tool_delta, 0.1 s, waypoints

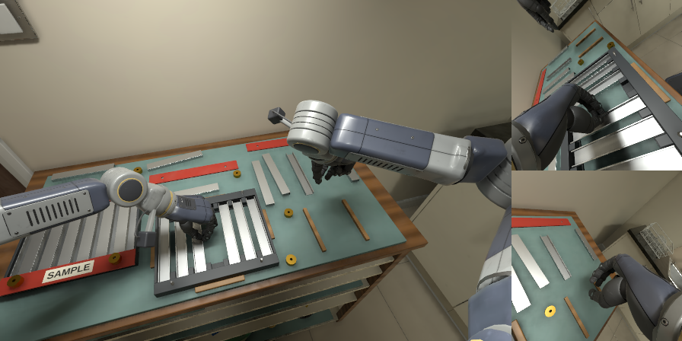R 160 442 403, 0 100 0, 73 0 68, 10, tips 14 34 124, 24 59 125, 7 60 125, -10 40 66, -21 39 59. L -136 563 314, -2 100 -2, -95 -2 -31, 0, tips 15 -41 124, 24 -53 125, 6 -54 125, -10 -43 56, -22 -42 51. Base. Camera 1456, 0 72 69, 100 0 0

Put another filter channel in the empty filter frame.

R507507500501501500500t500500500i500499500l500500500 L499500500500500501501t500496499i499502500m500502499r500500500l500500500 B501499500
